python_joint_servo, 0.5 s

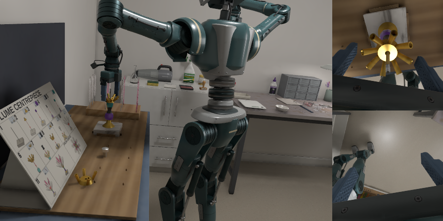R joints 17 124 -4 99 125 -99 5, 314 -475 502, 0 0 -100, 0 -100 0, 110. L joints -28 107 1 124 -93 59 -114, 321 377 191, 0 0 -100, 46 -89 0, 100. Torso joints 487. Base. Camera -784 1070 548, 69 -66 -30, -66 -74 11
right.servo_j([0.298, 2.168, -0.068, 1.730, 2.183, -1.722, 0.096])
right.gripper.move(0.110)
left.servo_j([-0.481, 1.862, 0.023, 2.171, -1.616, 1.033, -1.981])
left.gripper.move(0.100)
torso.move(0.487)
base.move(0.000, 0.000, 0.000)

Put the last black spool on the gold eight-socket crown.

right.servo_j([0.300, 2.165, -0.072, 1.734, 2.181, -1.718, 0.098])
left.servo_j([-0.034, 1.916, -0.268, 2.195, -1.473, 1.097, -2.035])
left.gripper.move(0.058)
torso.move(0.489)
